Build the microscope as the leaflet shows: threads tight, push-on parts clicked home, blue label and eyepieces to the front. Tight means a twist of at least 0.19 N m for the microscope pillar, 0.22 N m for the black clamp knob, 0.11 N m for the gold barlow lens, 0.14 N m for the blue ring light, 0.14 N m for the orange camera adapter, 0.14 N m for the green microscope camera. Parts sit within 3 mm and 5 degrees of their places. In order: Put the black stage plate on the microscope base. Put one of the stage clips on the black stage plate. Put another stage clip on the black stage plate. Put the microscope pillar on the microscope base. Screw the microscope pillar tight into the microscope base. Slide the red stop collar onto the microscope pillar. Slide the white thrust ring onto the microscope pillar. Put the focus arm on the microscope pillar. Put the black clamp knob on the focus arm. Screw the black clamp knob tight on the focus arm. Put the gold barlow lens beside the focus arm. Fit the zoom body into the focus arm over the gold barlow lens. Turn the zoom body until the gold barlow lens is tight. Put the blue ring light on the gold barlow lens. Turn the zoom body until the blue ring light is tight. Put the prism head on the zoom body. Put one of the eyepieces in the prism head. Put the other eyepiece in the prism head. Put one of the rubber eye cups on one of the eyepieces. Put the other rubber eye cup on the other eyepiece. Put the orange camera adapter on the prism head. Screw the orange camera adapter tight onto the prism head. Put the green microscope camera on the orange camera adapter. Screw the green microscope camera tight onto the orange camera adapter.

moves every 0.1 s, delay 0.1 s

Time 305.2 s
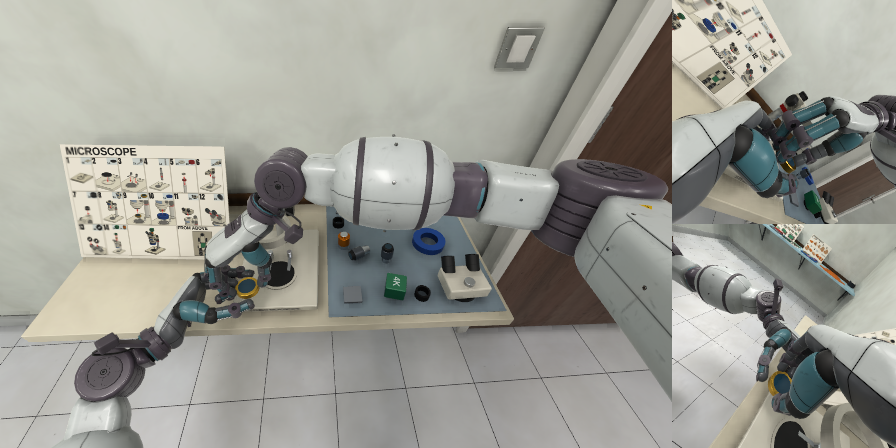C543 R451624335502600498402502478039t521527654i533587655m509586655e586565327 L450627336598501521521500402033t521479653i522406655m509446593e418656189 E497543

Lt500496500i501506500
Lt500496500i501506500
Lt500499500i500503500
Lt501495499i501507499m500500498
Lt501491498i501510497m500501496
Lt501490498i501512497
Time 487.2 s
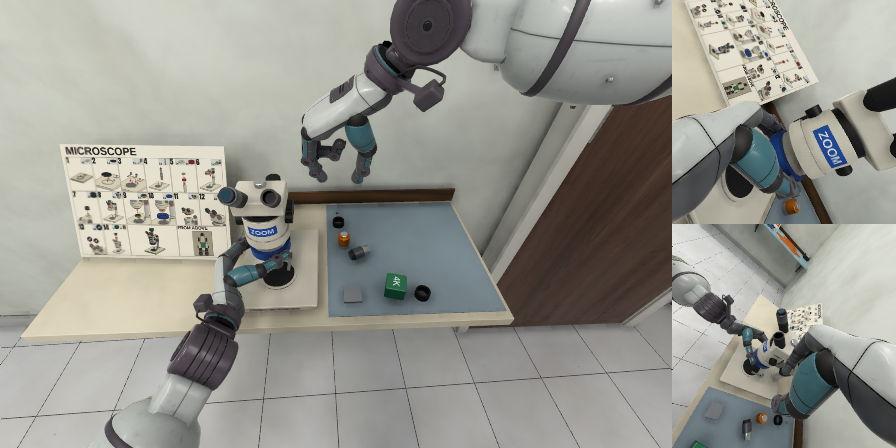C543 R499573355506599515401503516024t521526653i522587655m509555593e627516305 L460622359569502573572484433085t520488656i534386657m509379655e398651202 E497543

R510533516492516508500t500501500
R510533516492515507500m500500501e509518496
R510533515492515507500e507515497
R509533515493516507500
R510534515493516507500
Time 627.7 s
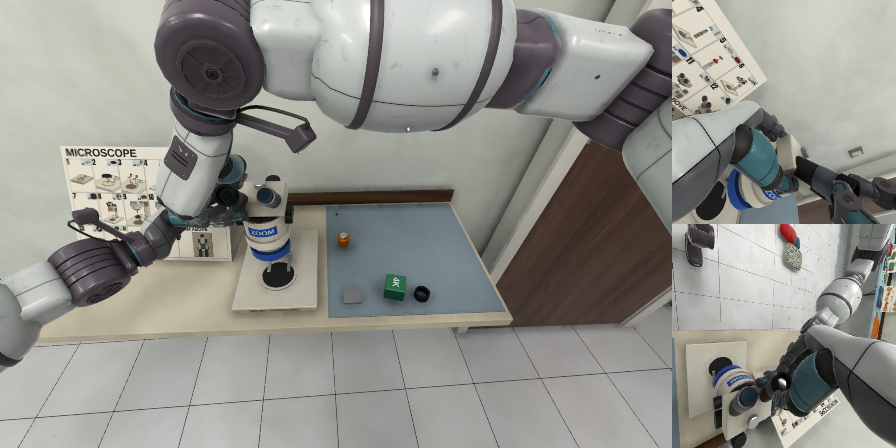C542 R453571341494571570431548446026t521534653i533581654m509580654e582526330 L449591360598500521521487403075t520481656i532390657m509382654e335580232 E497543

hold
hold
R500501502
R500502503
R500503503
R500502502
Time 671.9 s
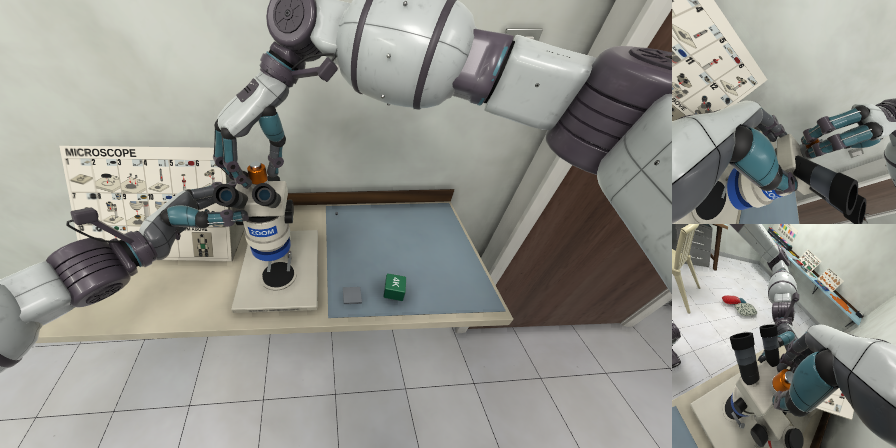C543 R460578367499600501416500446034t521531654i534585655m509585655e577535332 L449591360598500521521487403074t519480656i533389657m509382654e335580232 E497543

R499500500499487498500
hold
hold
hold
hold
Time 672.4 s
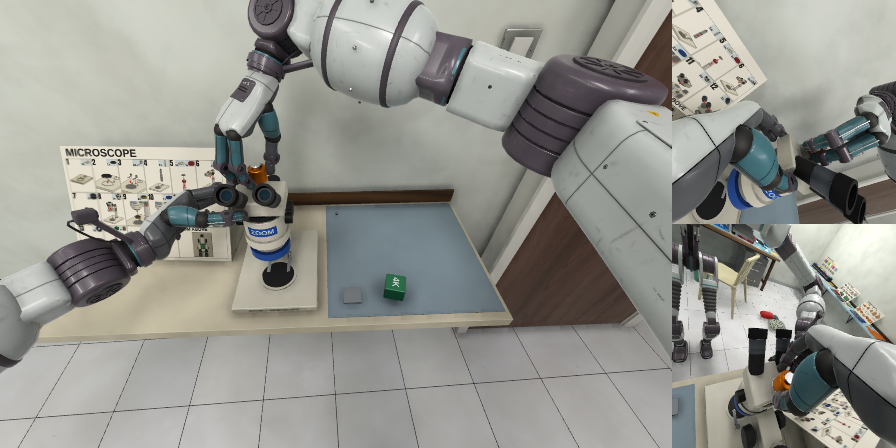C542 R459578367500600500434500424034t521531654i534585655m509585655e567536334 L449591360598500521521487403074t519480656i533389657m509382654e335580232 E497543

hold
R500500500500501500500t500503500i500499500m501498500
R500500500500502500500t500506500i500495500m501495500e504497499
R500500501500503500500t500501500m500495500e504497499
R500500501500505500500i500495500m500494500e505498499
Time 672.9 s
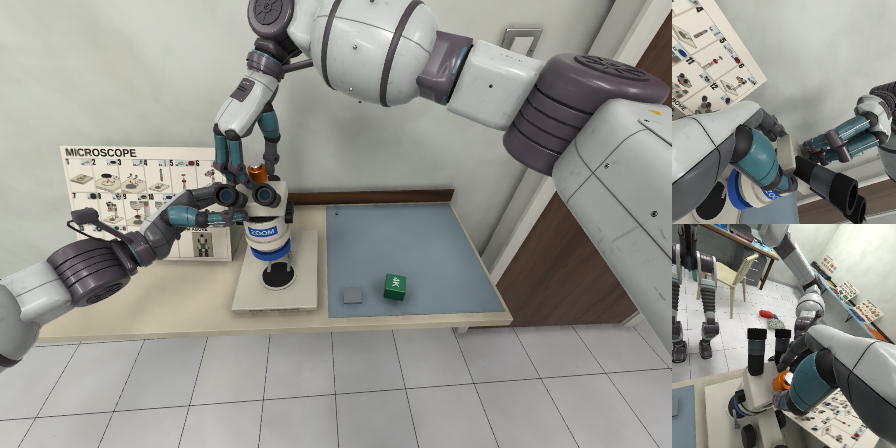C543 R459578367500600500433500426030t521532654i534583655m509583655e568536334 L449591360598500521521487403074t519480656i533389657m509382654e335580232 E497543

R500501501500511500500t500503499i500499500m500499499e512499498
R500501501500520501500t501510498i499498499m500498499
R501501501500533501500t501516496i499495498m499496497e535493493
R501500501500543501500t502518496i499493498m499494498
R501500501500544501500i499492498e540481488
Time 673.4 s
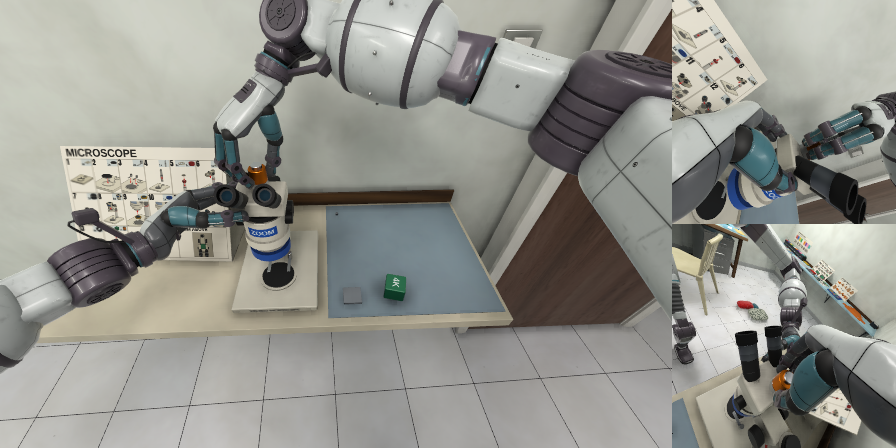C543 R459578367501600500413501450026t521534653i534581655m509580654e577534332 L450591360598500521521487403074t519480656i533390657m509382654e335580232 E497543

R500500501500542501500m500494498
R499500501501539501500e525470489
R500500501501535502500
R500500501501533502500e509466490
R500499501501533501500
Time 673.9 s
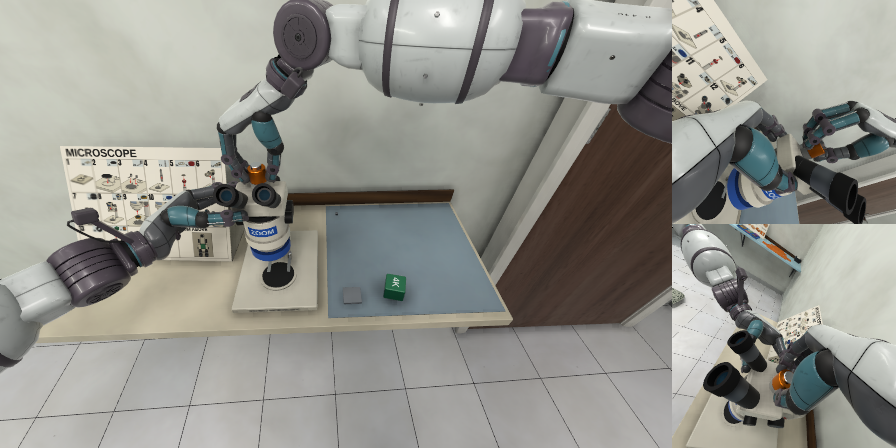C542 R460578367501600499403501523025t521535653i534581655m509579654e592520326 L449591360598500521521487403074t519480656i533389657m509382654e335580232 E497543

R499500501501533500500e496474495
R499500502501533500500
R500500502501535500500
R500500501501537500500
R499500501501540500500
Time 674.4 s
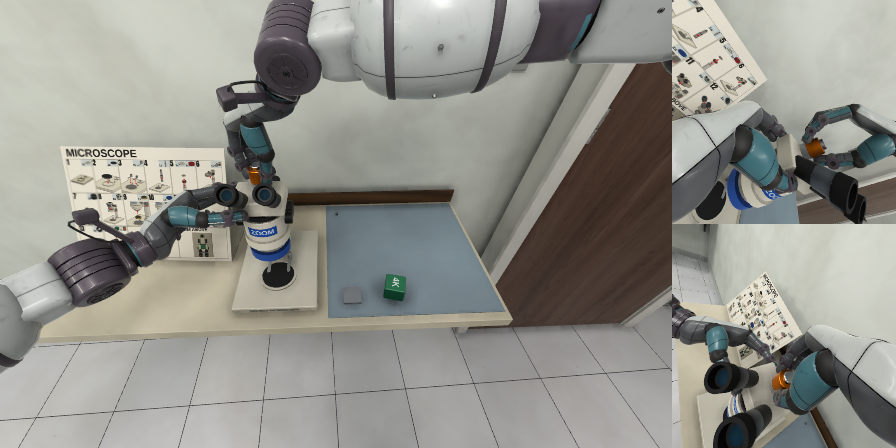C542 R460578367500600499434501575025t521534653i534581655m509579654e589507324 L449591360598500521521487403074t519480656i533389657m509382654e335580232 E497543

R499500501501544500500e463481504
R499500501501547500500
R499500501500549499500e447482504
R499499501500550498500
R499500501500550498500e444494504
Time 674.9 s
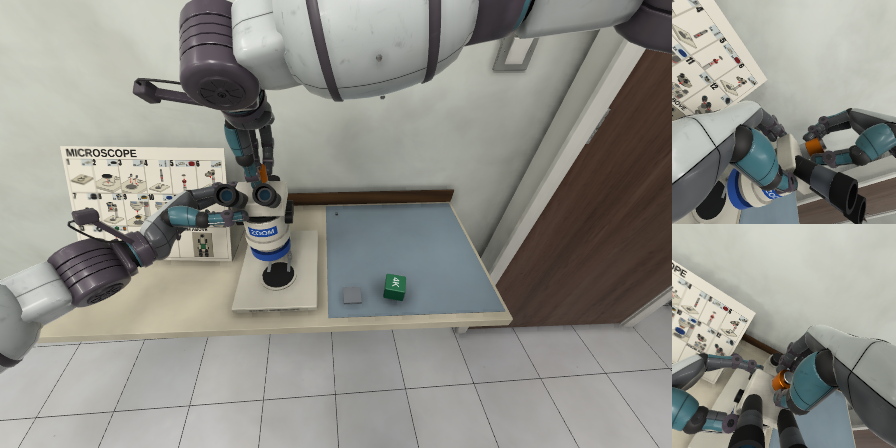C542 R460578367498600499511501599025t521534653i534581654m509579654e570498326 L449591360598500521521487403074t519480656i533389657m509382654e335580232 E497543

R499500500500546498500
R500499500500529498500
R500499500500511498500
hold
hold
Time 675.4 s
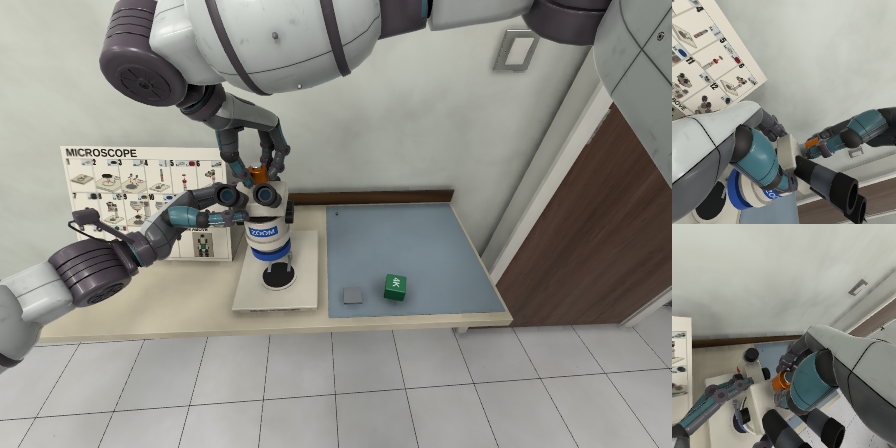C543 R460578366499600501567500574025t520534653i534581654m509579654e552498327 L450591360598500521521487403074t519480656i533389657m509382654e335581232 E497543

R500500501
hold
Rt503512497i499494498m500496499
R500499501499499500500t501504499i500498499m500499499
R500499501499496500500t500499500i500501500m500501500
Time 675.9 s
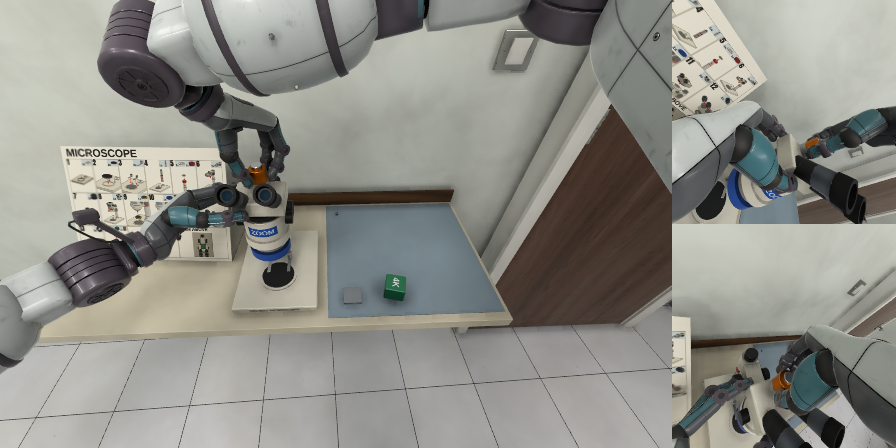C542 R460579366500600501567500574025t520534653i534581654m509579654e551498327 L450591360598500521521487403074t519480656i533389657m509382654e335581232 E497543

R500500501500490500500
R500500501500483499500i500501500m500501500e514496498
R501500501499470499500t501500500i500502500m500501500
R501501501499457500500t500498500i500504500m500503500e545502497
R502501501499451501500i500502500m500503500e552504495
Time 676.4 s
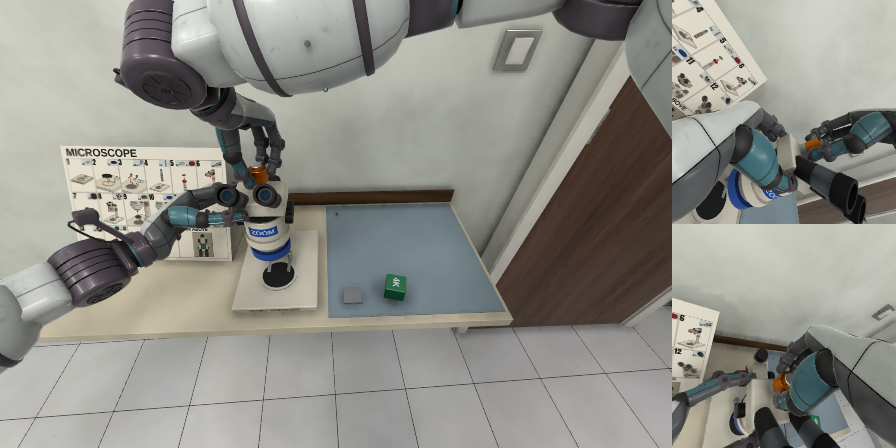C542 R460578367501600500537499593030t521531654i534583654m509581654e559497327 L450591360598500521521487403074t519480656i533389657m509382654e335580232 E497543

R502500501499450501500i500501500
R501500501499450501500e553518495
R501502501499452501500e545513493
R501501501500457501500e534512494
R500500501500462501500
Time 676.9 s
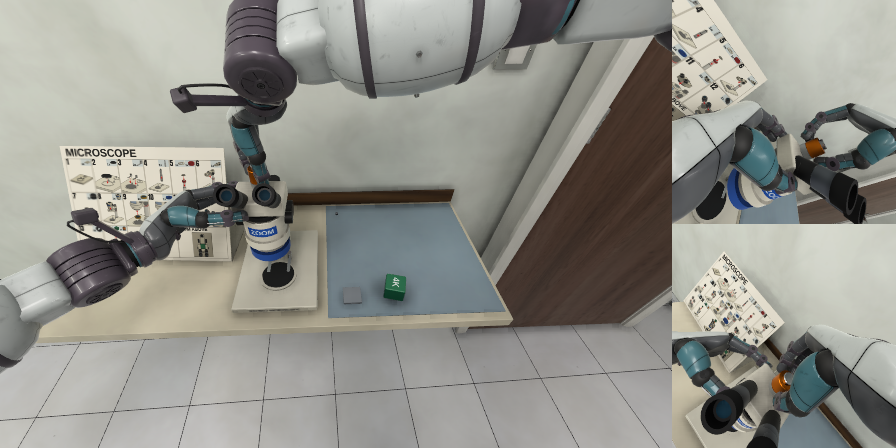C543 R460578367502600500450501586034t520530654i534584654m509584654e583501324 L449591360598500521521487403074t519480656i533389657m509382654e335580232 E497543

R500500502499464501500t501501499e520521500
R500501502498466501500m500501500
R500500501498467501500t501501500
R500502500498467501500e503532507
R499502500498466501500
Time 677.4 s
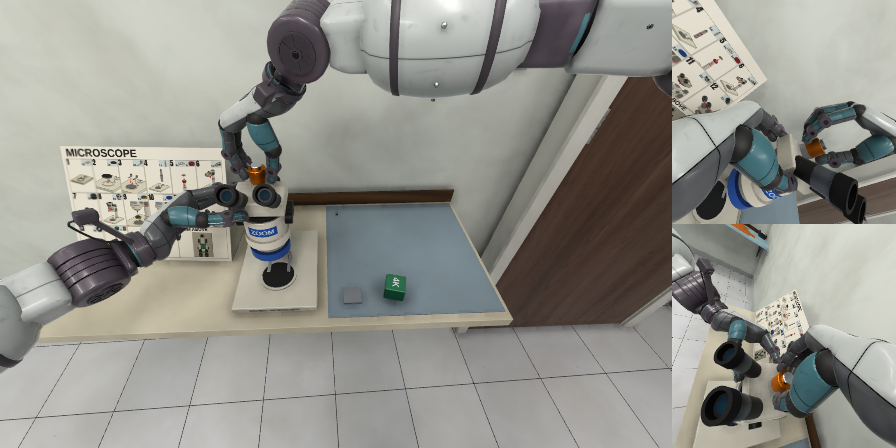C542 R460578367501600501408501538033t521531653i534584654m509585654e592512324 L449591360598500521521487403074t519480656i533389657m509382654e335580232 E497543

R499502500498466501500
R499501500499465500500e483531511
R499501500499460500500
R499500500498456500500e464524513
R498502499498453499500
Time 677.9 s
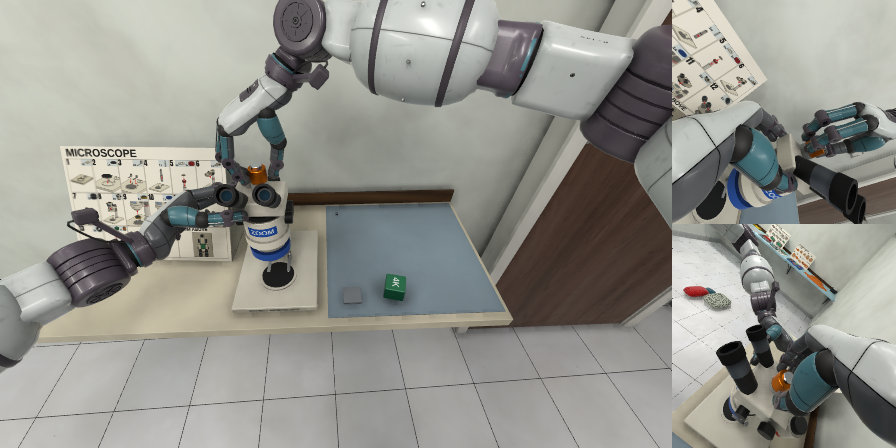C542 R460578367500600501404500472033t521531653i534584654m509585654e586529329 L449591360598500521521487403074t519480656i533389657m509382654e335580232 E497543

R498500499499452499500e448511512
R498501499499466499500
R499500500499485499500
hold
hold
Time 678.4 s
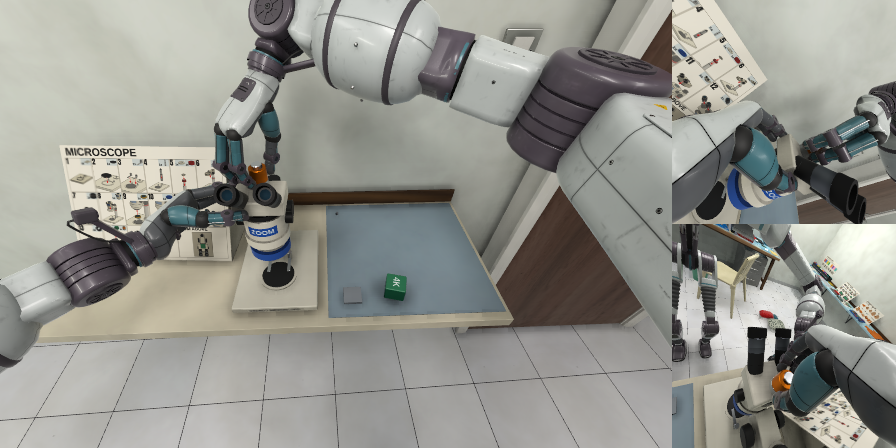C543 R459578367499600501435500424033t521531653i534584654m509585654e568535334 L450591360598500521521487403074t519480656i533389657m509382654e335580232 E497543

hold
R499500500
hold
hold
R500500500499501500500t500504500i500498500m500498500
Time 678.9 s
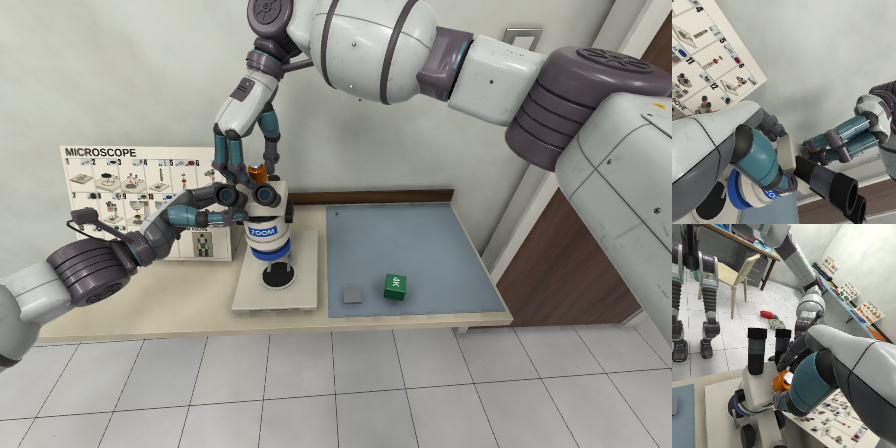C543 R459578367500600500434500424033t521531653i534584654m509585654e567534334 L450591360598500521521487403074t519480656i533389657m509382654e335580232 E497543

R500501500500502500500t500506500i500496500m500496500
R500501501500503500500t500501499i500496500m500496500
R500500500500505500500t500500499i500496500m500496500
R500500500500512500500i499500500m500496500
R500500501500520500500m500496500e521494496
